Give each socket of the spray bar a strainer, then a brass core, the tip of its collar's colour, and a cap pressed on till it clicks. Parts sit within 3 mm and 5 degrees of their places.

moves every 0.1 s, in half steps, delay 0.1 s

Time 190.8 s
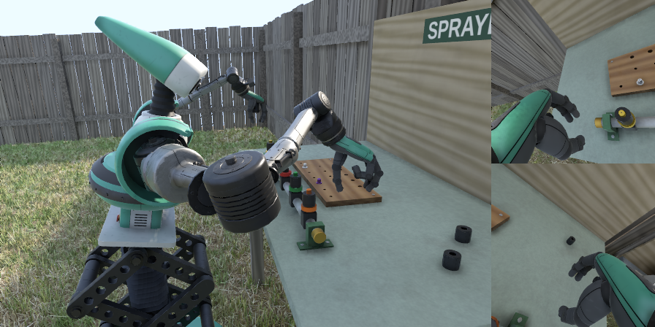C517 R561576444500600500600500505052t515513624i523580625m506580625r490540566l479539560e495543363 L506564616500600500420500441030t515476624i524431626m506431626r490460566l478461560e410550601

B512524562
B510519551
B507513535
B503506516
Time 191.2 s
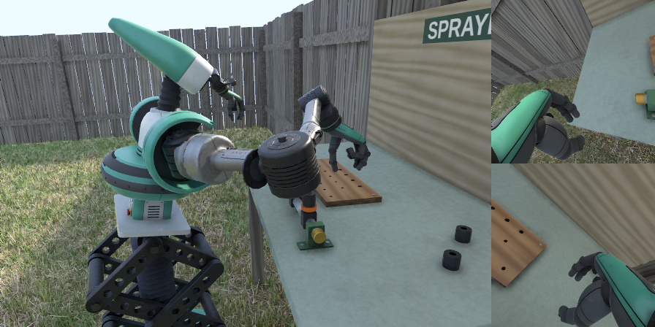C517 R566576478500600500598500521052t515513624i523580625m506580625r490540566l479539560e515543389 L483565639500600500430500428030t515476624i524431626m506431626r490460566l478461560e390550608

hold
hold
hold
hold
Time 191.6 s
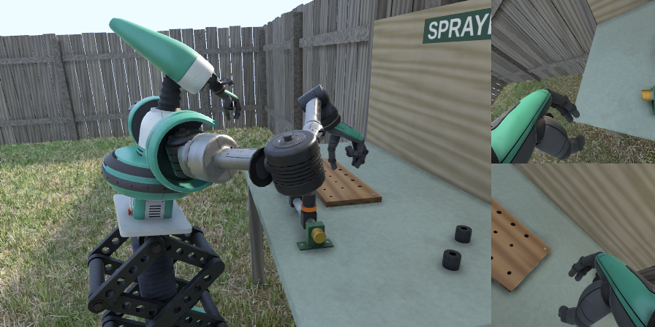C517 R566576479500600500597500522052t515513624i523580625m506580625r490540566l479539560e518543393 L481564639500600500431500427030t515476624i524431626m506431626r490460566l478461560e386550608

hold
R512506482500502500500
R526516460500504500500
R543526436500508500500
